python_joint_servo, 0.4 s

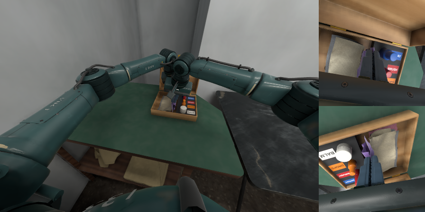R joints 94 8 -87 75 79 -81 69, 556 42 92, 31 12 -94, -1 99 12, 2. L joints 91 11 -84 51 -98 71 44, 675 44 92, 37 -22 -90, 1 -97 24, 2. Torso joints 266. Base. Head 13 39. Camera 113 19 405, 76 17 -63, 22 -98 0
right.servo_j([1.639, 0.137, -1.516, 1.315, 1.373, -1.417, 1.205])
right.gripper.move(0.002)
left.servo_j([1.591, 0.191, -1.459, 0.898, -1.702, 1.232, 0.768])
left.gripper.move(0.002)
torso.move(0.266)
base.move(0.000, 0.000, 0.000)
head.move(0.220, 0.680)

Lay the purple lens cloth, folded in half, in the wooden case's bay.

right.servo_j([1.618, 0.070, -1.524, 1.255, 1.350, -1.401, 1.216])
right.gripper.move(0.003)
left.servo_j([1.567, 0.256, -1.461, 0.951, -1.706, 1.214, 0.755])
left.gripper.move(0.003)
head.move(0.222, 0.680)
